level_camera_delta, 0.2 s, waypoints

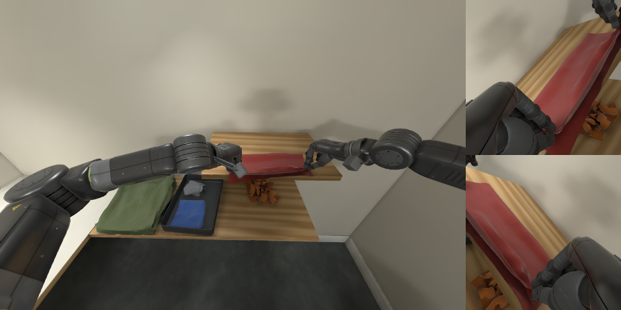R 261 340 414, -15 95 26, -47 -31 83, 0, tips 14 40 126, 21 51 126, 4 49 127, -12 58 121, -28 49 109. L 8 341 395, 15 95 26, -48 30 -82, 0, tips 15 -40 125, 23 -51 126, 4 -48 126, -12 -47 122, -28 -88 110. Base. Head 0 35. Camera 707, 0 58 81, 100 0 0

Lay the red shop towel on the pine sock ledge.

R500509504505500502500t503524491i498487495m501493496r500500500l500501500 L499509500505500497500t502480492i498513495m501506497r500499500l500499500 B500500500
